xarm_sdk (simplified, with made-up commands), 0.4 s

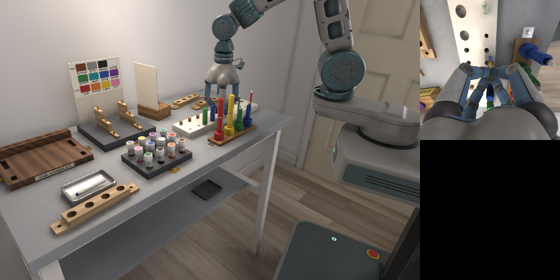R 554 74 57, 1 0 -100, -52 85 0, 6, tips 0 -13 156, 12 0 156, 0 13 157, -13 0 157. Base. Camera 173 850 408, 41 -77 -48, -87 -49 4
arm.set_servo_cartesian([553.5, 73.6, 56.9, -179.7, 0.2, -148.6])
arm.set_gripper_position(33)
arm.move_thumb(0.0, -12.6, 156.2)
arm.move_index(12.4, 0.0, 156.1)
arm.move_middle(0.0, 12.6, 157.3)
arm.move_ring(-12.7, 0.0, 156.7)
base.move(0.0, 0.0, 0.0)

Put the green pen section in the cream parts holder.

arm.set_servo_cartesian([553.5, 73.6, 56.5, -179.7, 0.2, -148.6])
arm.set_gripper_position(69)
arm.move_thumb(0.0, -16.3, 156.5)
arm.move_index(16.3, 0.0, 156.5)
arm.move_middle(0.0, 16.3, 157.6)
arm.move_ring(-16.4, 0.0, 157.0)
